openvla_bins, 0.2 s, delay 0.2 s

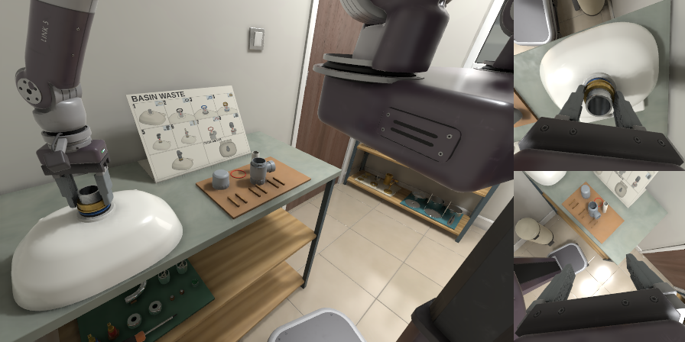R 338 -292 623, -48 70 53, -8 -63 77, 94. L -348 57 490, -6 86 50, -97 6 -22, 52. Camera 458, 6 -86 -50

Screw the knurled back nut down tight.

128 128 128 128 128 128 255 128 128 128 122 202 171 120
